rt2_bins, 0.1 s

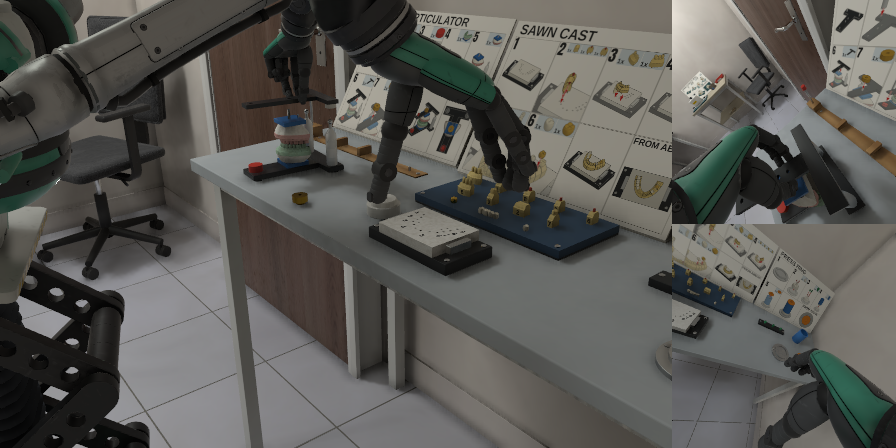R 496 -385 227, 1 0 -100, 100 0 1, 96, tips 15 -12 123, 21 106 124, 4 106 125, -13 107 122, -28 104 102. L 517 375 148, 0 -1 -100, 21 -98 1, 23, tips 15 -26 124, 24 -64 126, 6 -64 125, -10 -43 56, -22 -42 51. Base. Camera 276 -902 428, 21 89 -39, 97 -25 -5

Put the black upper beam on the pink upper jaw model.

0 128 128 128 128 128 128 0 128 128 128 128 128 128 128 128 128 128 128 128 128 128 128 128 128 127 128 128 129 233 128 128 128 128 128 128 128 128 128 128 128 128 128 128 128 128 128 128
